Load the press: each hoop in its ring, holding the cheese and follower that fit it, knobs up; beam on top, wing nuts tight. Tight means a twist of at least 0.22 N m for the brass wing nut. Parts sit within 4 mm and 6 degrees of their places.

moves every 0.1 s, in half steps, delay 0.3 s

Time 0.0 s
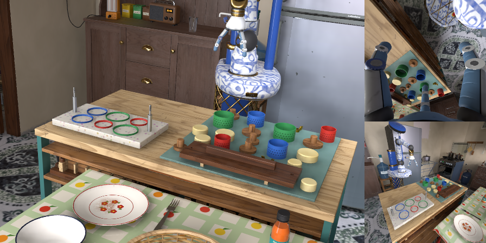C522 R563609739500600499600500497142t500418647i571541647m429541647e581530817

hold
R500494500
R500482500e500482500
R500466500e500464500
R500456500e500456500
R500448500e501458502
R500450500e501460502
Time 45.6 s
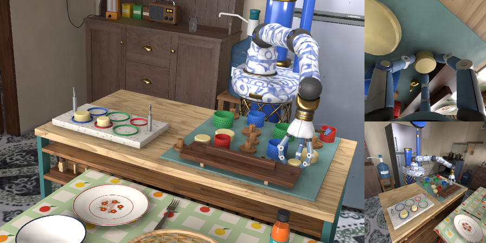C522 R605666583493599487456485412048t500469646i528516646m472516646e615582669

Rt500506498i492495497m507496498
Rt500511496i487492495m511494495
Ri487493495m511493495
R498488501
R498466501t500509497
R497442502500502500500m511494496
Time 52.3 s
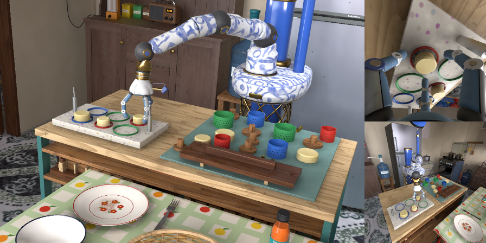C522 R467661652495599489450488414086t500449646i544525646m455525646e538573693

R500496500
R500476500
R500454500
R502428499502496499500
R512412497503492501500e519458499
R544416487501488502500e549436487
R582434474501486502500e572422481
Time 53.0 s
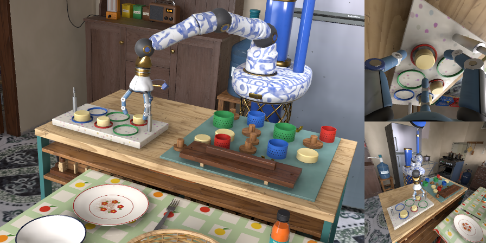C522 R466656652495599489450488414086t500449646i544525646m455525646e539570693

R605466466503486501500
R617498463503486501500
R620512461503486501500
R623514461504484502500
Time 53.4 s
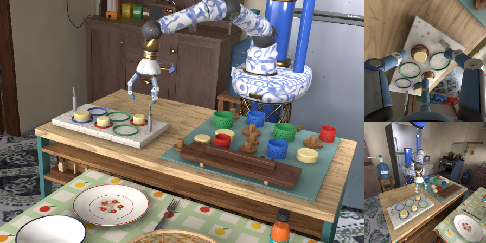C522 R476639649495599489457488410086t500449646i544525646m455525646e549556691

R621514462504484502500
R619514462503486501500e576478488
R620514461503486501500e574484489
R620516461503486501500e569488492
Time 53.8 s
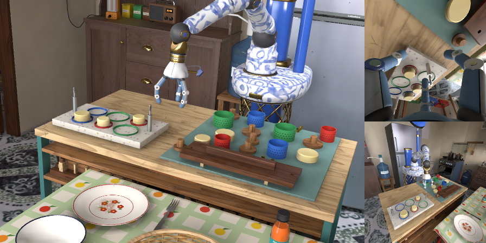C522 R502640640494599490468489406086t500449646i544525646m455525646e567545688

R619514462503486501500e568492493
R619514462501486502500e566496494
R620516463501486502500e564500496
R620516463503486501500e562506495
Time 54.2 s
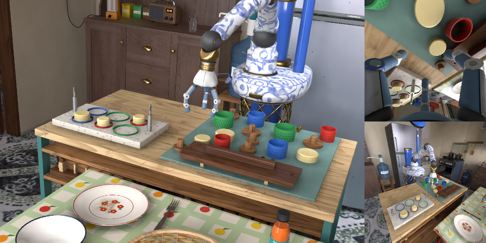C522 R529644632494599492479490403086t500449646i544525646m455525646e584541686

R619514462503484501500e560510493
R619514462503484501500e560514493
R620514461501486502500e559518494
R620516461500486500500e559524494
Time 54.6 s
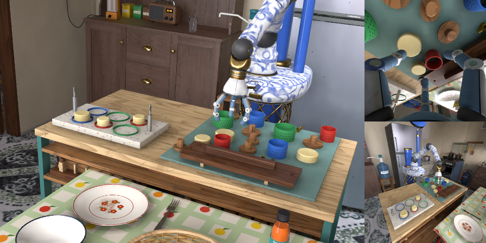C522 R556647624493599492489492401086t500449646i544525646m455525646e599541685

R619514462500486500500
R617514463501486502500
R614514462503486501500
R606516465503486501500
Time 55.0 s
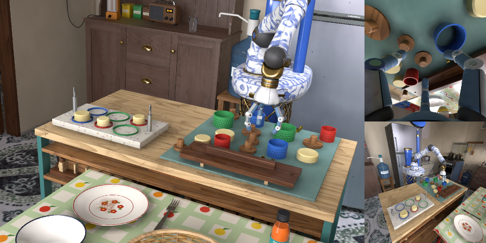C522 R583650615493599493501493400086t500449646i544525646m455525646e612545684

R591516471500488500500
R574516477500490500500
R549518484
R529520490
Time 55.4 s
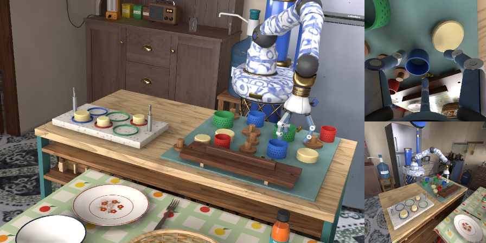C522 R608654607492600494512495401086t500449646i544525646m455525646e623553682

R516514494
R506506498
R502500499
hold
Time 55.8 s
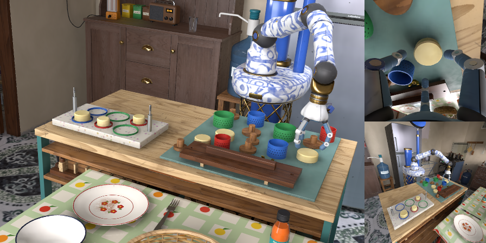C522 R620658603492600494516496401086t500449646i544525646m455525646e627560680

hold
R502518499498498501500
R503536498
R503540498
R500530500
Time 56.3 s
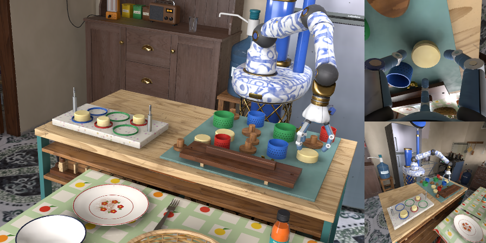C522 R621659603493600494516495401086t500449646i544525646m455525646e628560680

R498516501
hold
R500500500
hold
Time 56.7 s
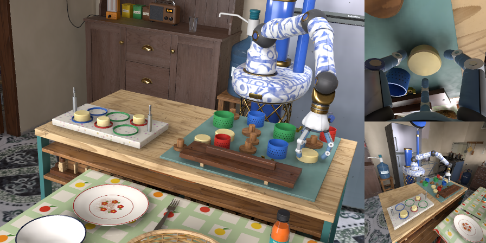C522 R622666602492599493517495402086t500449646i544525646m455525646e628565678

Rt500503500i497498500m503499500
Rt500505500i495497500m505498500
Rt500505500
Rt500505500i496497500m504497500
Rt500505500i496498500m504497500
Rt500505500i496498500m504497500
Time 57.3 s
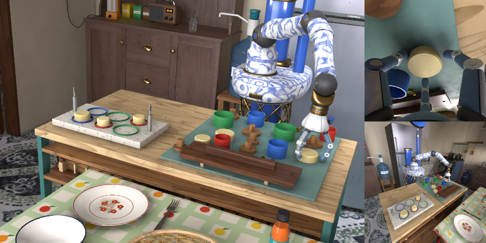C522 R622667603492599493517495402082t500451646i542524646m457525646e628565678

Rt500505500i496498500m504498500
Rt500501500i499499500m501500500
Rt500504499i494496499m506497499
Rt500508498i489493498m511493498
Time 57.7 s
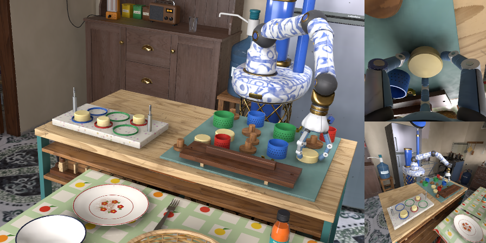C522 R622667603492599493517495402071t500457647i538522646m462522646e628565678

R500496500t500510498i486492497m513492497
R500482500t500510498
R500462500e506480513
R500448500i488493497
R500440500
R498446501
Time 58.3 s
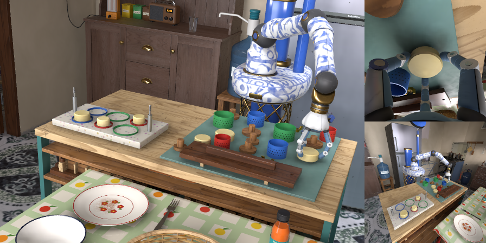C522 R622664602492599493517495402069t500458646i536521646m463521646e628564678

R498458501
R500476500
hold
hold
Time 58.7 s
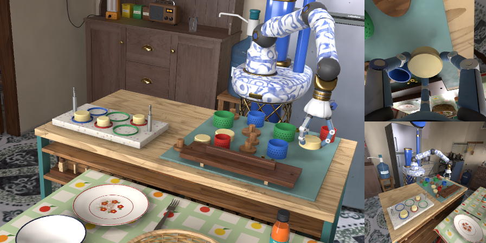C522 R622653603492599493517495402069t500458646i536521646m463521646e628558681

hold
B500497500
B500489500
B500478500
B500467500
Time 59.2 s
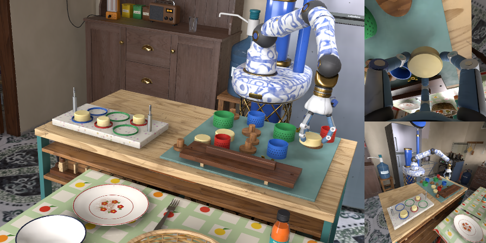C522 R622651603492599493517495402069t500458646i536521646m463521646e628557682

B500458499
B500450499
B500445499
B500441500
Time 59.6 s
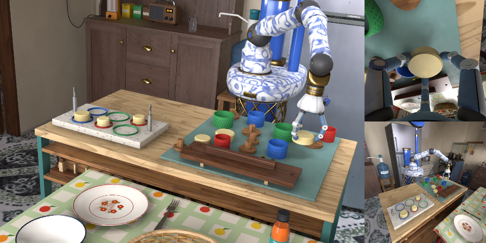C522 R614651606492599493517495402069t500458646i536521646m463521646e620557685

B500441500
B500443500
B500447499
B500453499
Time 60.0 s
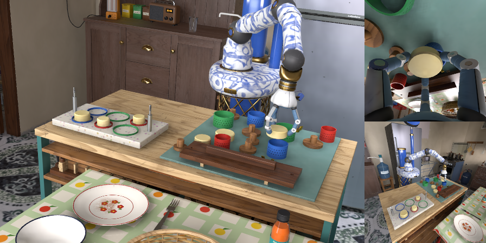C522 R592651616492599493517495402069t500458646i536521646m463521646e598557695

B500462500
B500472500
B500482500
hold
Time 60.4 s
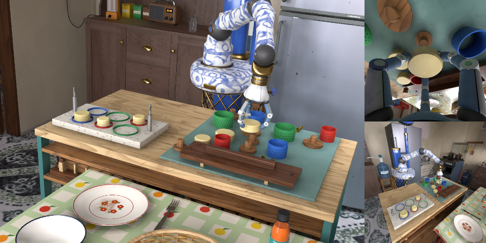C522 R570651627492599493516495401069t500458646i536521646m463521646e577557705

hold
hold
hold
hold
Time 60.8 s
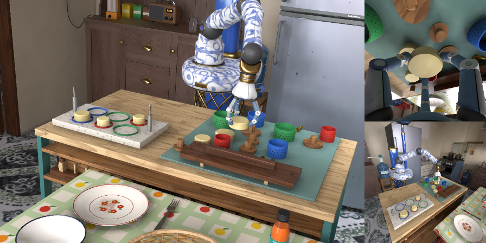C522 R562651630492599493516495402069t500458646i536521646m463521646e569557709

hold
R498496501
R491480501
R478464500
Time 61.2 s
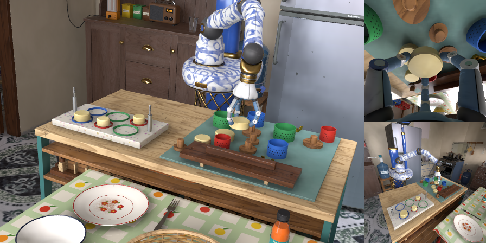C522 R562651630492599493516495401069t500458646i536521646m463521646e569557709

R452458501
R425460500500498500500
R402468501500496500500
R386476502500496500500
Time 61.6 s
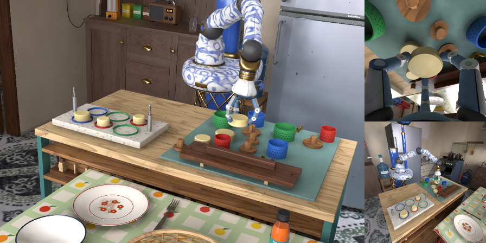C522 R560647630492599493516495401069t500458646i536521646m463521646e568554710

R380480501
R379482499501496502500
R379480499e442502489
R379482502500496500500e440506490
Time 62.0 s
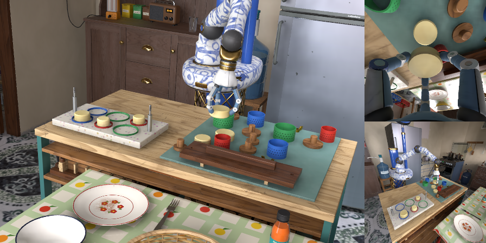C522 R540640630492599493519494402069t500458646i536521646m463521646e557549710

R380482501e436508490
R380482501500498500500e433514490
R379482499500496500500
R379482499
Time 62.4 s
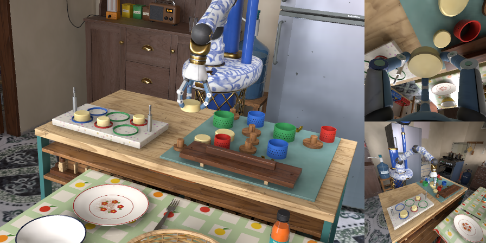C522 R513636630492599493521495402069t500458646i536521646m463521646e544549707

R380482501498496501500
R382486500
R385506501498498501500
R393532499500496500500
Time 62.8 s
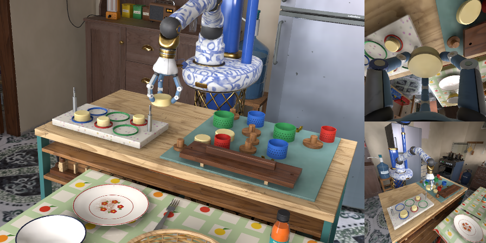C522 R486632630493600493524495403069t500458646i536521646m463521646e527554705

R430564499
R466588499498498501500
R490586499
R499574498498498501500
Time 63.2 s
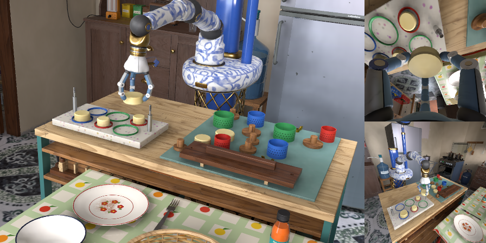C522 R461634630493600493526495404069t500458646i536521646m463521646e507569704

R502554499
R502536499
R502520499
hold
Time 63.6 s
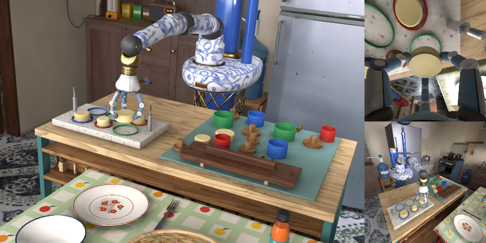C522 R456653630493600493528495404069t500458646i536521646m463521646e503579703

R500500500500498500500
hold
hold
hold
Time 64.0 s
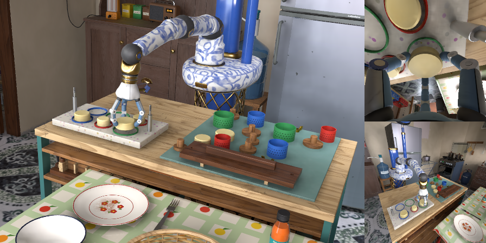C522 R456658630493599492528495404069t500458646i536521646m463521646e503581702

hold
R503506501502500499500
R504514502
R503518501503500501500
R502512499504500499500
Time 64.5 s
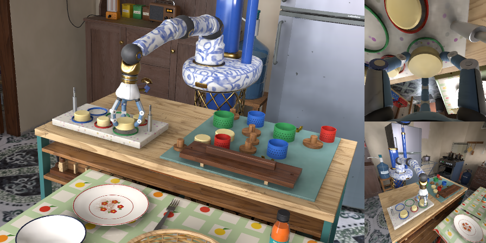C522 R456658630493599492529495404069t500458646i536521646m463521646e503581702

R500506500
R498502501
hold
hold
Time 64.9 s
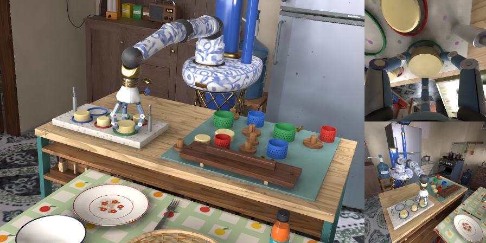C522 R457661630494600495529497404069t500458646i536521646m463521646e502587702

R500500500t500507499i491495498m509494499
Rt500502500i497498500m503498500
Rt500499500i501500500m499500500
Rt500499500i501501500m499501500
Rt500498500i502501500m498501500
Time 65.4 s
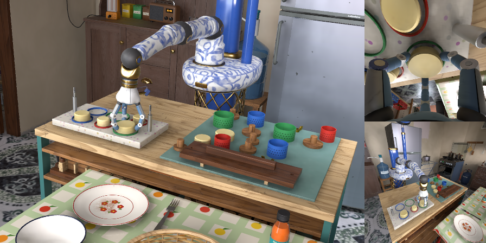C522 R457662630494600495529497404069t500458646i536521646m463521646e502588702

Rt500498500i502501500m498501500
Rt500495500i505503500m495503500
Rt500494500i506504500m495504500
hold
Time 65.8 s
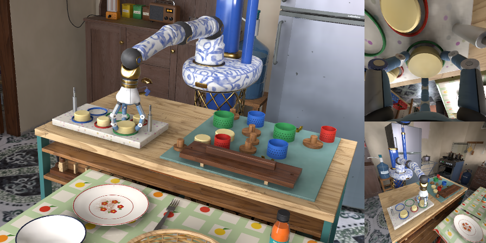C522 R457662630494600495529497404073t500455647i538522646m461522646e502588702

hold
hold
hold
R500496500
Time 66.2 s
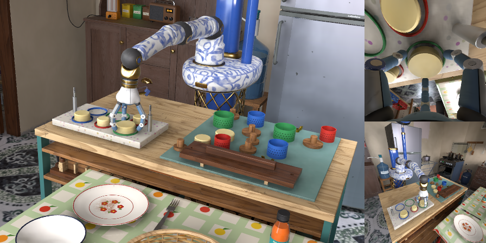C522 R457662630494600495529497404085t500449647i544525646m456525646e502588702

R500476500
R500452500
R503426501500506500500
R513410501501510497500
R548420504501514497500
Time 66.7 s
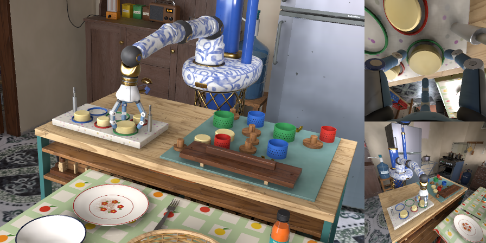C522 R457658630494600495529497404086t500449647i544525646m456526646e502586702

R588444506501516497500e588394494
R615478507502516499500
R624508508503516498500
R625524510502516496500
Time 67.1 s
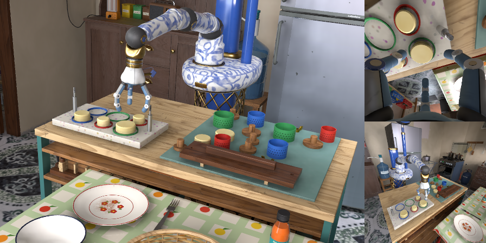C522 R464642630495600495520496402086t500449647i544525646m456526646e506574703

R627526509502516496500
R627526509502516496500
R625528507502516496500
R625526507503516498500e577494506
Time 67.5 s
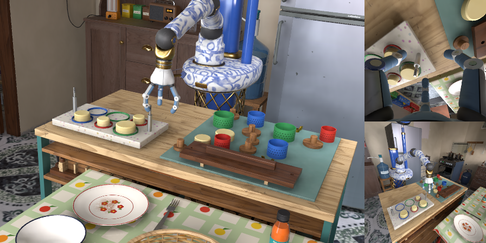C522 R491643632496600497508497400086t500449647i544525646m456526646e527557703

R625526507502516499500e577500506
R623526507501514497500e568502507
R615526507502514496500
R598526506502512496500
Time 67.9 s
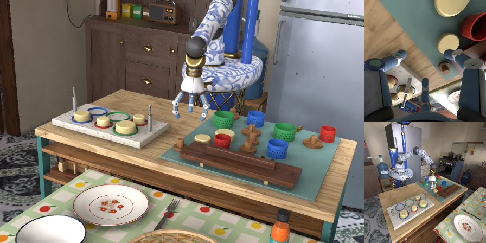C522 R520649634498600498495498400086t500449647i544525646m456526646e544553704

R581526506502510499500
R555522504502508499500
R534520501
R516516499
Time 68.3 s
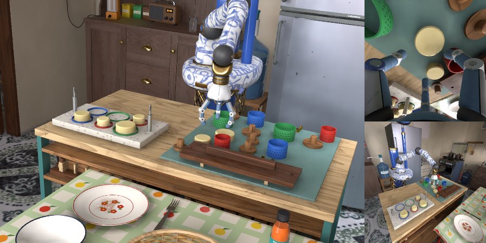C522 R543655636500600500485500401086t500449647i544525646m456526646e558555706

R507508500
hold
hold
hold
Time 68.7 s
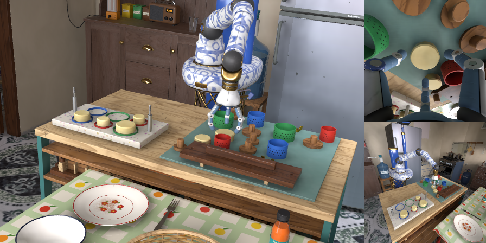C522 R550660636500600500483500402086t500449647i544525646m456526646e562558706

R498516501
R498530501
R500532500
R500524500497500499500
R500512500
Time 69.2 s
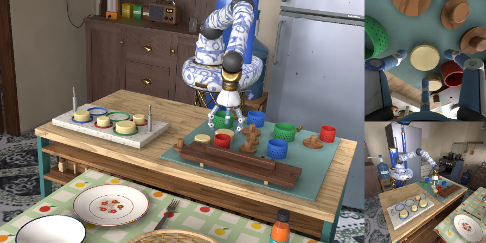C522 R550661636500600500483500401086t500449647i544525646m456526646e562558706

hold
hold
hold
Rt500505500i495498500m505497500
